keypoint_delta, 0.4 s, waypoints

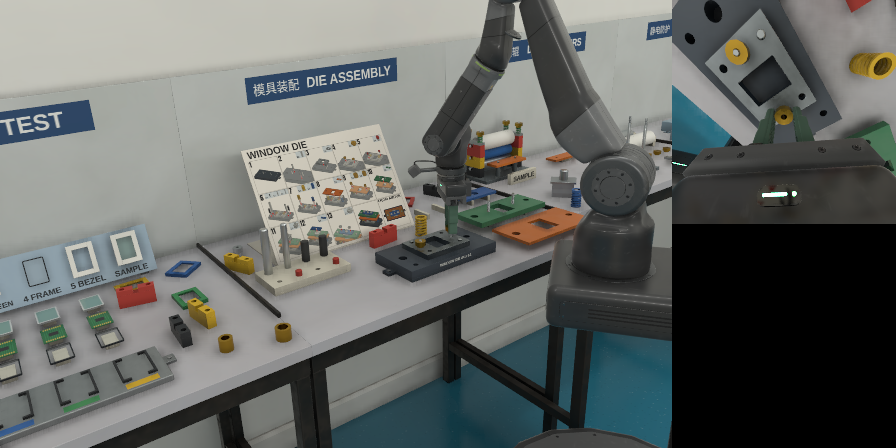R 242 531 1338, 0 100 0, -4 0 100, 25. Base. Camera 600, -2 35 94, 100 7 0

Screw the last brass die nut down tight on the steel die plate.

R499507500490501527511501474 B500500500
